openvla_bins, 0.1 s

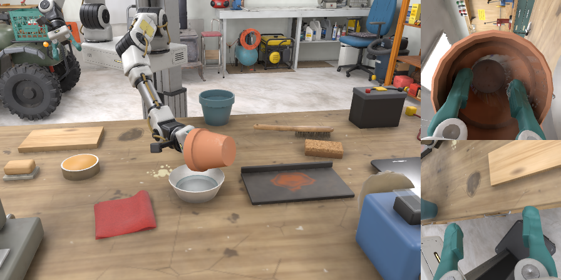R -518 -318 1242, 42 88 -22, -91 42 -6, 72. L -11 22 813, 57 23 -79, 28 85 45, 43. Camera 498, 0 -90 -43

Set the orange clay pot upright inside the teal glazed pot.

128 128 128 128 128 128 255 128 128 128 128 128 128 255
